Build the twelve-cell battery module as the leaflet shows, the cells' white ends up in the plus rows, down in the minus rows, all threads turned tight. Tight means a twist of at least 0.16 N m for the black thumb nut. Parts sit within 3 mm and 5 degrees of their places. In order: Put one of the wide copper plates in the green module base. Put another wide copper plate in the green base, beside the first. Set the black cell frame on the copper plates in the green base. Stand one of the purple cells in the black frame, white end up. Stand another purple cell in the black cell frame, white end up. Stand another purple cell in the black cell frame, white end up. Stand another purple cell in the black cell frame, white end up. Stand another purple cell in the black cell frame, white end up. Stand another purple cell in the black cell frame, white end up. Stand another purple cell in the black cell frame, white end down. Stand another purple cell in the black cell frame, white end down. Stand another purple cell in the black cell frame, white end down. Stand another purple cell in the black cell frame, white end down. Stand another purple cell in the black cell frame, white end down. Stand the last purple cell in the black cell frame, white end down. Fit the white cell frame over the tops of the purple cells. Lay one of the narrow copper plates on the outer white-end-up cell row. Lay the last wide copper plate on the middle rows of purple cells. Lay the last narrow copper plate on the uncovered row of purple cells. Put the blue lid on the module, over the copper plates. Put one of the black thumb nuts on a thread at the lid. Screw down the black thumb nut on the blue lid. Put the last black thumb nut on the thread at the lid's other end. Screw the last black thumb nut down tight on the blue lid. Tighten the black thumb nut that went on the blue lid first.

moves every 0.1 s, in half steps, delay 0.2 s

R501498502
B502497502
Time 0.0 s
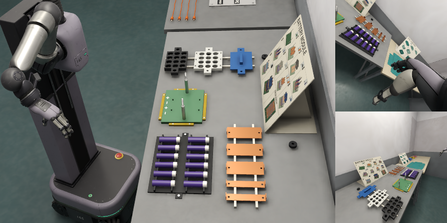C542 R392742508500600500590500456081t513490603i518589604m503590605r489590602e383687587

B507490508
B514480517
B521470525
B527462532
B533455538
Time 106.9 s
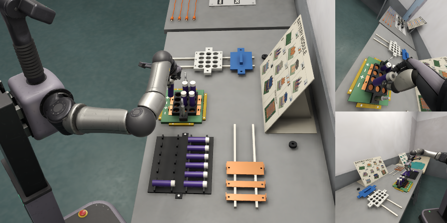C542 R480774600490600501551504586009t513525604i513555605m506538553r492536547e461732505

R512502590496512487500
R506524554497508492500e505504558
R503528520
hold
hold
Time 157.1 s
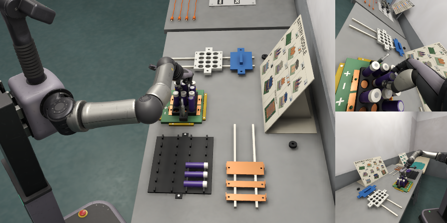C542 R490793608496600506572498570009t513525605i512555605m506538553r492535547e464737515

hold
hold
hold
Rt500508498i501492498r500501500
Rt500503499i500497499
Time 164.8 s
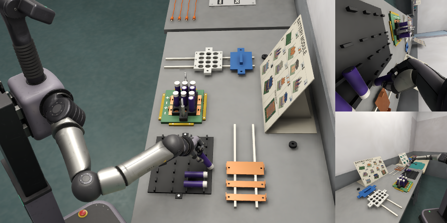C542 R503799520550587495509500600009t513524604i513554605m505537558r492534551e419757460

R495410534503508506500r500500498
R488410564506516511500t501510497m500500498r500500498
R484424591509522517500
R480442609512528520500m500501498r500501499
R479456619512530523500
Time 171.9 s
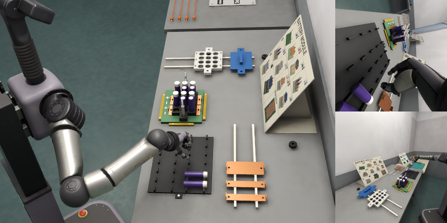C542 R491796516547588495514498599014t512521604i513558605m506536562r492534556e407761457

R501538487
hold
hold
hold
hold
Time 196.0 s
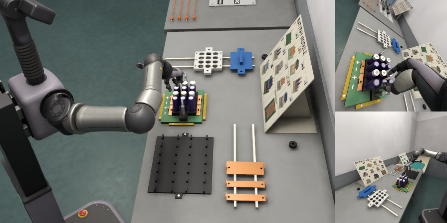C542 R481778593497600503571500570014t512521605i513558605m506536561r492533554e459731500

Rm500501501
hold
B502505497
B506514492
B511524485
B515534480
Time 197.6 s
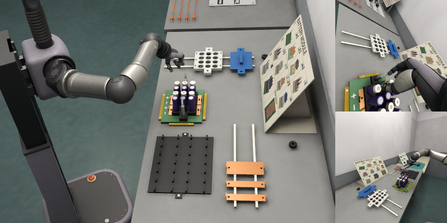C542 R483777625497600504586500551014t512521605i513558605m506537562r492534555e440731540

B522546472
B518538477
B513529482
B508520488
B504510494
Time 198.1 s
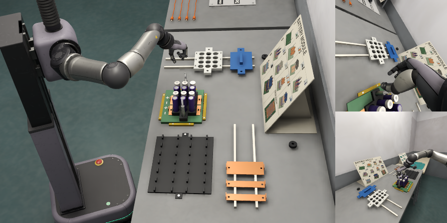C542 R487778638498600504591500542014t512521605i513558605m506537562r492534555e435731556

hold
hold
hold
hold
hold
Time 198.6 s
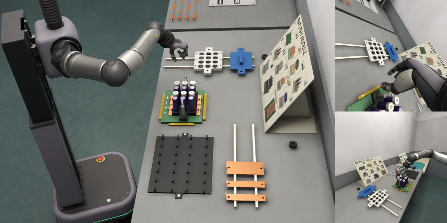C542 R487778638498600504591500541014t512521605i513558605m506537562r492534555e435731558

R511508520t500494500i500506500
R526518538498502499500t500486500i500515500
R547534565t501484500i500516500
R564544586496504498500
R573550599496504498500t500494500
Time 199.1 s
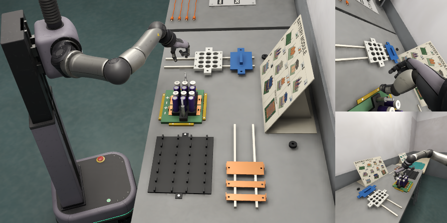C542 R491780644498600504591500541031t512509605i513570606m506537562r492534555e439730564

R576552603497504497500e559520621
R577554606497504497500e550532626
R578554604497506497500e540542630
R574558602497506497500
R566560592
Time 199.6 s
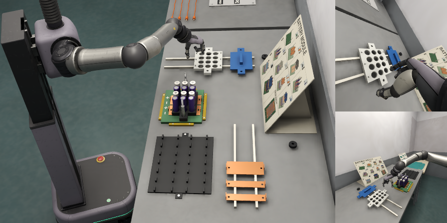C542 R508792665499600501593501538040t512503605i513575606m506537562r492534555e451734590

R545562565
R524558535
R506540511
hold
hold
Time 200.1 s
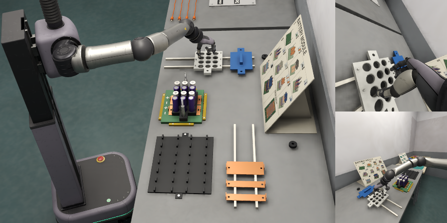C542 R517804678499600500593501536040t512503605i513575606m506537562r492534555e453743608

hold
hold
R500498500
hold
hold
hold
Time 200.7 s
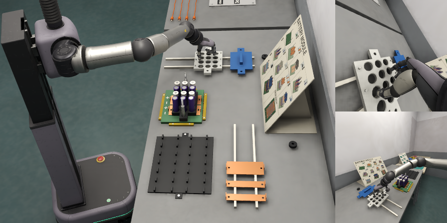C542 R517805677500600500593500536040t512503605i513575606m506537562r492534555e453743609

R500508500498502499500
R503518499
R503528497
R501528498
R500518500
hold
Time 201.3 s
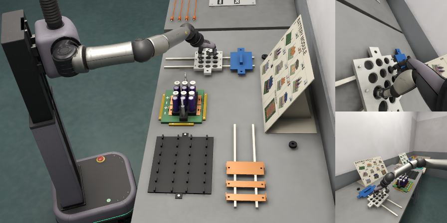C542 R518809677500600499593500536040t512503605i513575606m506537562r492534555e453745610

R497500501
hold
hold
hold
hold
Rt500503500i500496500
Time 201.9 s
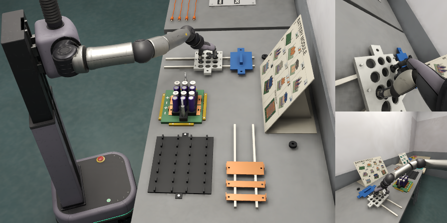C542 R518810677500600499593500536040t512503605i513575606m506537562r492534555e453746610

hold
Rt500503500i500496500
Rt500503500i500496500
Rt500503500i500496500
Rt500503500i500496500
Rt500503500i500501500
Rt500503500
Rt500504500
Rt500501500i500497500
Rt501506499i501491499m500500499r500500499
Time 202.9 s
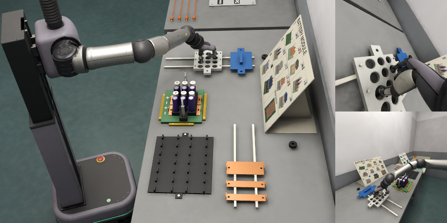C542 R518810677500600499593500536030t512511605i513570606m506537562r492534555e453746610

Rt501511498i501486498m500500497r500500497
Rt501514498i501486498
Rt501516498i501485498m500500497
Rm500500497r500500498
Rr500500498
Rm500500497r500500498
hold
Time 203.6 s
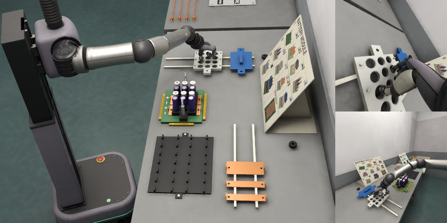C542 R518810677500600499593500536027t513512604i513567605m506537557r492534551e453746610

R497486501m500500498r500500498
R497466501m500500498
R498434499e500472487
R496404494m500501498r500501498e500458480
R488388477e499450460
R481386456
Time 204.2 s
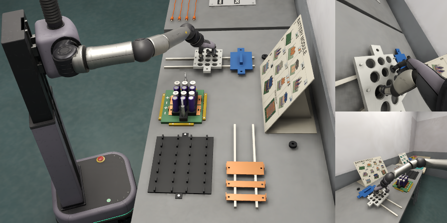C542 R518804677500600499593500536027t513512605i512567605m506537554r492534549e453742608

R470402427
R461430403r500501500
R453454386e473472376
R450472378e464486372
R448480377e455498372
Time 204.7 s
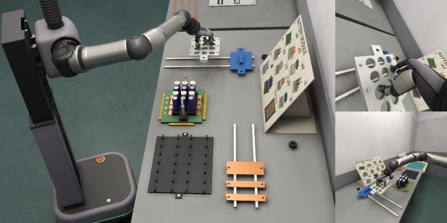C542 R513784664501600500593500536027t513512605i512567605m506538553r492535547e450731589

R449484376
R449486376499498502500
R449484376
R448484377
R448484377
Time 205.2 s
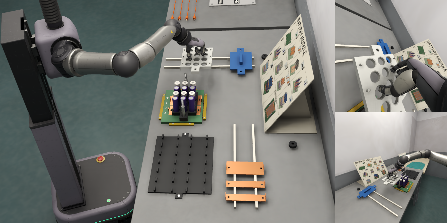C542 R503780637501600500593500536027t513512605i512567605m506538553r492536547e438731563

R450488378
R451490381
R459502402
R472522437
R485530471
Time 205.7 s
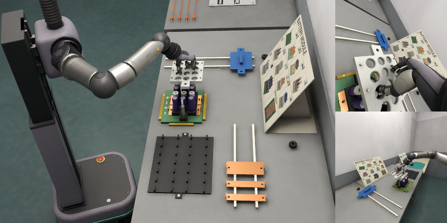C542 R493777611500600500593500536027t513512605i512567605m506538553r492536547e420738544

R495524491
hold
hold
hold
hold
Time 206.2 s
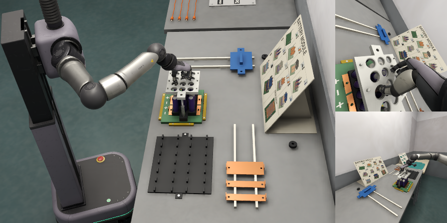C542 R490782605500600499593500536027t513512605i512567605m506538553r492536547e416740542

Rt500515498
hold
hold
hold
R499500502
R500502500500498500500
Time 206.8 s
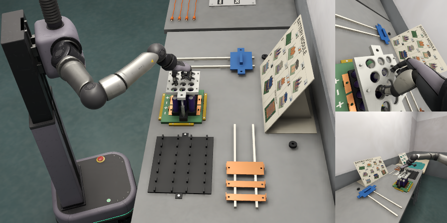C542 R490782605500600499593500536027t512512605i512567605m506538553r492536547e417740542

R500508500
R499510502
R499512502
R498512504
R499512502
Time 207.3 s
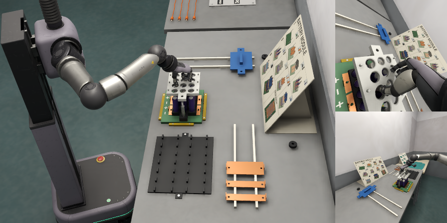C542 R490784604500600500593500537027t512512605i512567605m506538553r492536547e417741542

R497512501
R497512501
R497512501
R499512502
R499512502
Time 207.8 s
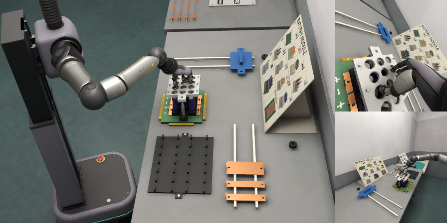C542 R490787604500600500593500537027t512512605i512567605m506538553r492536547e416741542

R499512502
R499512502
R499512502
R499512502
hold
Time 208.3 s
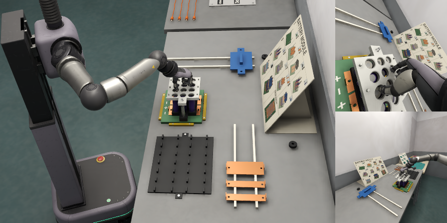C542 R490790604500600500593500537027t512512605i512567605m506538553r492536547e417742542

R499498502
hold
hold
hold
hold
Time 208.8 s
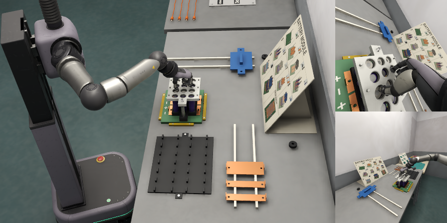C542 R490790605500600500593500537028t512512605i512566605m506538553r492536547e417742542

hold
Rt500507499i501492499
Rt499500500i500499500
Rt500499500i500502500
Rt500498500i500503500
Rt500497500i500504500
Rt500493500i500507500m500499502r500499502
Rm500500505r500499504
Rm500500505r500498505
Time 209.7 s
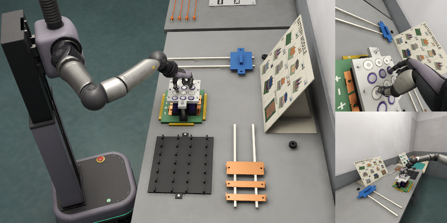C542 R490790605500600500593500537033t512508605i512570605m506538553r492536547e417742542

Rm500500505r500499505
Rm500499504r500500504
R499488502m500499504r500500503
R499470502
R499448502t500501500
